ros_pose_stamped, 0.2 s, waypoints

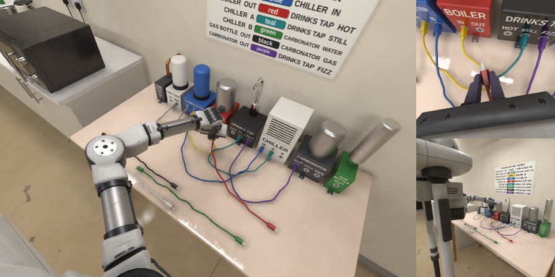R 844 240 119, 40 15 -90, 38 -93 1, 18. Base. Camera 305 -69 829, 55 35 -76, 57 -82 3
pose: {position: {x: 0.8445, y: 0.2402, z: 0.1190}, orientation: {x: -0.957, y: -0.188, z: -0.216, w: 0.037}}
gripper: {position: 0.0176}
base: {forward: 0.0000, left: 0.0000, turn_left: 0.000}

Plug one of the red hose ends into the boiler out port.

pose: {position: {x: 0.8805, y: 0.2709, z: 0.0944}, orientation: {x: -0.972, y: -0.070, z: -0.223, w: 0.011}}
gripper: {position: 0.0000}
base: {forward: 0.0002, left: 0.0000, turn_left: 0.000}
